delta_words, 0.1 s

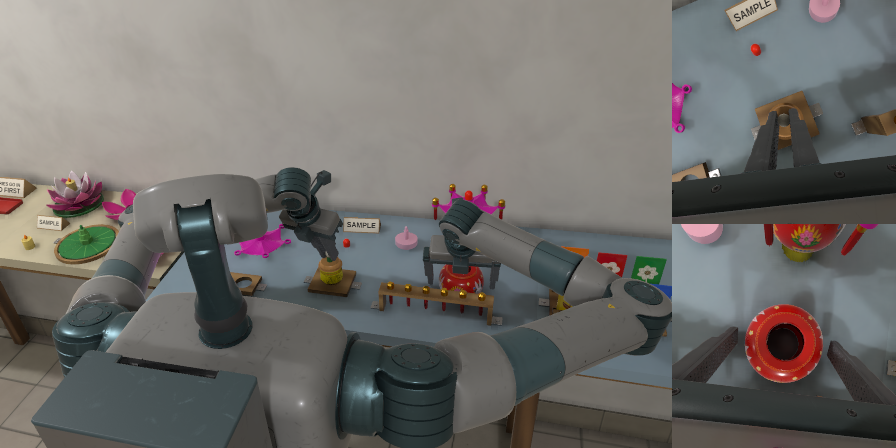R 217 890 1059, 10 91 41, 97 0 -23, 128. L -85 833 1122, 20 91 36, 87 0 -49, 16. Base. Camera 928, -5 56 83, 100 8 0

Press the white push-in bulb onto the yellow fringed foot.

R right 1 down 7 away 4 L down 21 tipnear 1 tipleft 1 close 16 B500500500
